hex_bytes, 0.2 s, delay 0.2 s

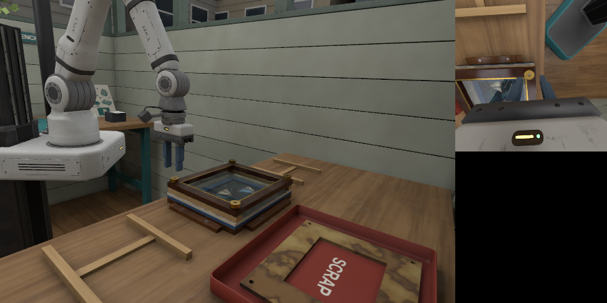R -142 236 708, 0 100 0, -80 0 60, 36. Base. Camera 351, 1 26 97, 100 -5 0

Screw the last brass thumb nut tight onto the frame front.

78A96E6558097FB37D454800800800
